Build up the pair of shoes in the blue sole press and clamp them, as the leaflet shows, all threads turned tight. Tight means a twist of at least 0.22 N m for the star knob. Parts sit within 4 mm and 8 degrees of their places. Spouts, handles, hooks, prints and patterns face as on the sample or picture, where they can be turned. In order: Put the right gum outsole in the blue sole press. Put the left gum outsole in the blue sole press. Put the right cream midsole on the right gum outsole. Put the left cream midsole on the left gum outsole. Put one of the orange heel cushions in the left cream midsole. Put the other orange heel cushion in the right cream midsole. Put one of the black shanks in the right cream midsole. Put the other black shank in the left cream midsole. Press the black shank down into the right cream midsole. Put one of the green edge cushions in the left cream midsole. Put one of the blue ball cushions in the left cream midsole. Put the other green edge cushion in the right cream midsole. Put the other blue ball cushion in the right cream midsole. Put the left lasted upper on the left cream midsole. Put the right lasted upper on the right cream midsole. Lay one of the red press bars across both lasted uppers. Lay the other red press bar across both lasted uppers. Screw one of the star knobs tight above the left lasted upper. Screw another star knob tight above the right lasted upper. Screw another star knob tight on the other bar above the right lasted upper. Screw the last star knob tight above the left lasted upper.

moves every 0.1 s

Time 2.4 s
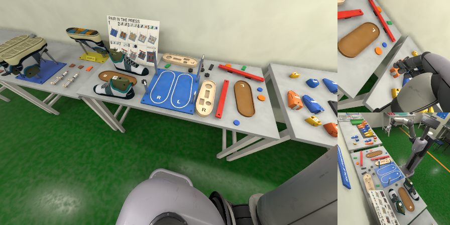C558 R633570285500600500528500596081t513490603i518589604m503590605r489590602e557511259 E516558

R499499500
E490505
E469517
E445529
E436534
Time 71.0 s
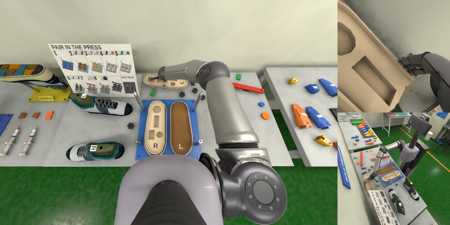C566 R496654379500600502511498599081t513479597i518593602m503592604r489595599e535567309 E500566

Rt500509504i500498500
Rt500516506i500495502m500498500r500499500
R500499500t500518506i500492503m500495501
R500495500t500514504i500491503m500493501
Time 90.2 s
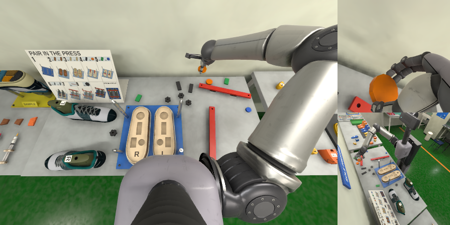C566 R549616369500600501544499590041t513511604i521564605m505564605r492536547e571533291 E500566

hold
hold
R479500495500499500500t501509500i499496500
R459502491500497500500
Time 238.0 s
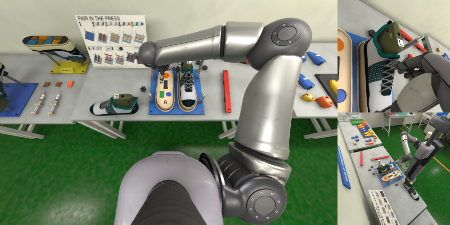C566 R502603344500600501569500573081t512490603i517586605m504589606r489590602e553536300 E500566

hold
hold
hold
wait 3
B500505500
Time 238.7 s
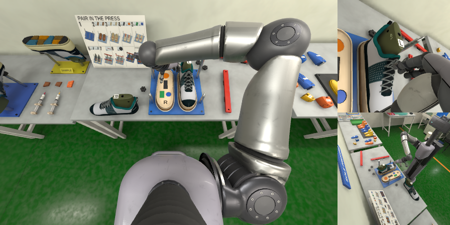C566 R501603344500600501569500573081t512490603i517587605m504589606r489590602e552536300 E500566

B500517500
B500532500
B501545500
B501555501
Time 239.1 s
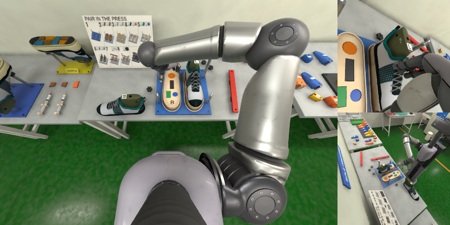C566 R501603344500600501569500573081t512490603i517587605m504589606r489590602e554536300 E500566

B501561501
B500564501
B501564500
B501561500
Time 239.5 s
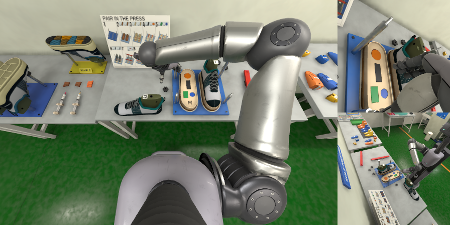C566 R502603344500600501569499573081t512490603i517587605m504589606r489590602e556536300 E500566

B501553500
B500543501
B500530501
B500516500
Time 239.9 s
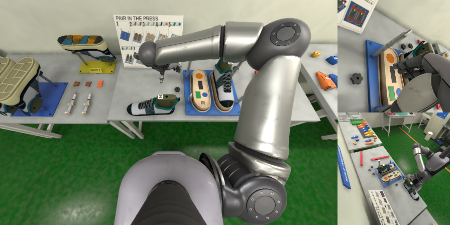C566 R502603344501600501569499573081t512490603i517587605m504589606r489590602e554536300 E500566

hold
hold
hold
hold
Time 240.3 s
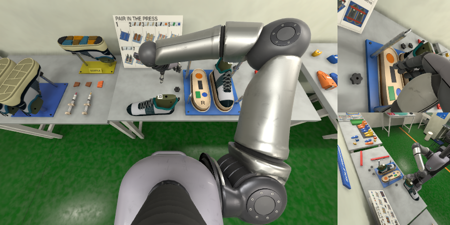C566 R501603344500600501569500573081t512490603i517587605m504589606r489590602e552536300 E500566

hold
hold
hold
hold
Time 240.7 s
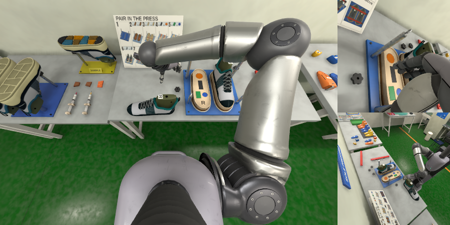C566 R502603344500600501569500573081t512490603i517587605m504589606r489590602e553536300 E500566

hold
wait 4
R492500495498493498500
R483500490497485495500
R472500483495477493500
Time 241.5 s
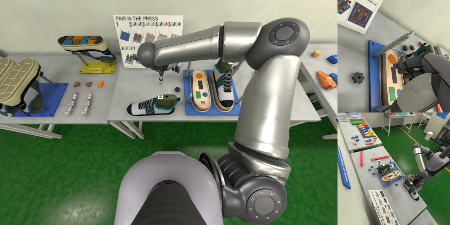C566 R500603343502600499564500577081t512490603i517587605m504589606r489590602e551536300 E500566

R464501478495473491500e479498502
R459503474495471490500
R458505473495471490500
R458507473496471490500
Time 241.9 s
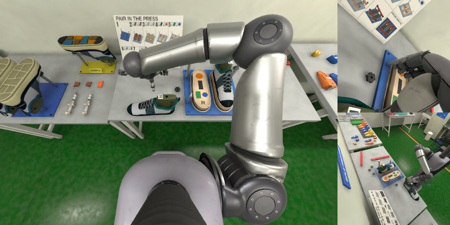C566 R487604335514599496535499594081t512490603i517587605m504589606r489590602e543535301 E500566

R460509474497471489500e470502500
R466514477499473490500
R474517481499476491500
R485514488500484494500
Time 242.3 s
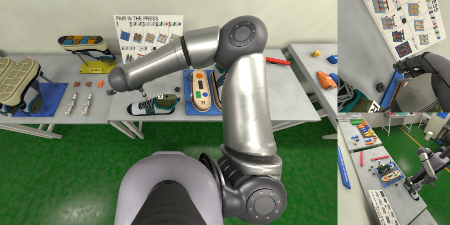C566 R476608328527596500503499600081t512490603i517587605m504589606r489590602e534536301 E500566

hold
hold
hold
hold
hold
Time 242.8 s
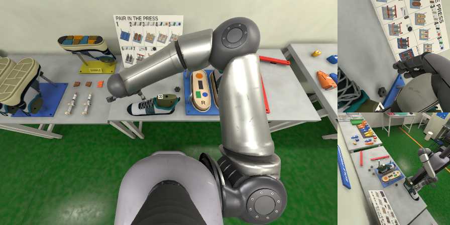C566 R474610327530595502496499600081t512490603i517587605m504589606r489590602e532536301 E500566

hold
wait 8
R505514500
R509530500499500501500e503514507
R514544500e503521510
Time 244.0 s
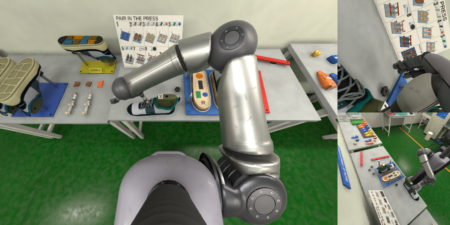C566 R477618327529596501496500600081t512490603i517587605m504589606r489590602e532540303 E500566

R515549500e502524511
R515548500e499523509
R513545500e498523508
R510537500e498520506
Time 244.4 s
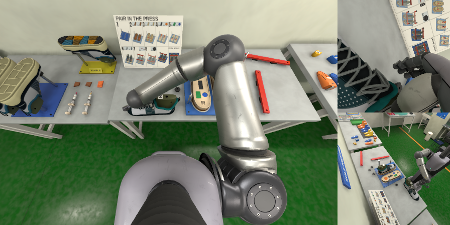C566 R481632327529596501496500600081t512490603i517587605m504589606r489590602e532546305 E500566

R508528500e500517505
R506520500e499511503
R505514499e499508502
R503508499
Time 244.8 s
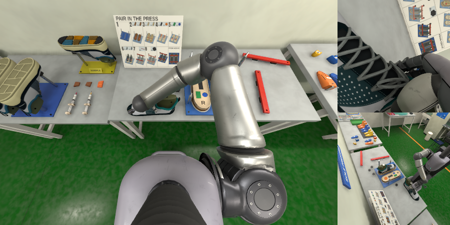C566 R483640327529596501496500600081t512490603i517587605m504589606r489590602e532551306 E500566

hold
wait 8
Rt500502501i500499500m500499500r500499500
Rt500510502i500495501m500495500r500495500
Ri500496500
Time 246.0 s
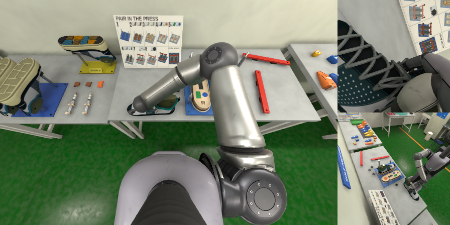C566 R483640327529596501496500600081t512492604i517584606m504588605r490588602e532551306 E500566

Rm500496500r500495500
Rt500502500i500502499m500496500r500495500
Rt500498500m500496500r500495500
Ri500506498m500496500r500495500
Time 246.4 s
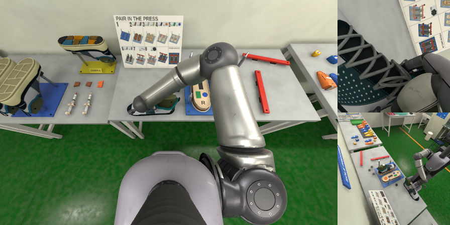C566 R483640327529596501496500600071t513497605i517579607m504582605r490582602e532551306 E500566

Ri500508498m500495500r500495500
Rm500495500r500495500
Rm500495500r500495500
Rt500499500m500495500r500501500
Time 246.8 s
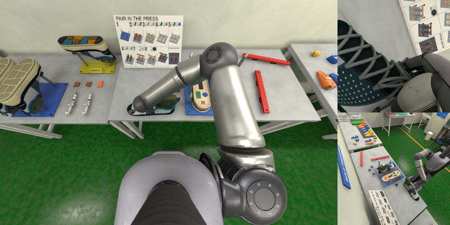C566 R483640327529596501496500600073t513496605i517587605m504576605r490577602e532551306 E500566

Rm500495500r500501500
Rt500504501i500498501m500499500r500499500
Rt500516501i500492502m500496499
Rt501529500i500485503m500493499r500496500
Rt501536498i500482503m500489499r500494500
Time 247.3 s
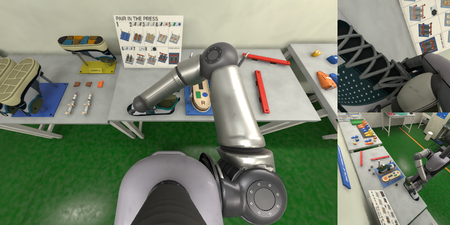C566 R483640327529596501496500600063t513501606i517577607m504577605r489578602e532551307 E500566

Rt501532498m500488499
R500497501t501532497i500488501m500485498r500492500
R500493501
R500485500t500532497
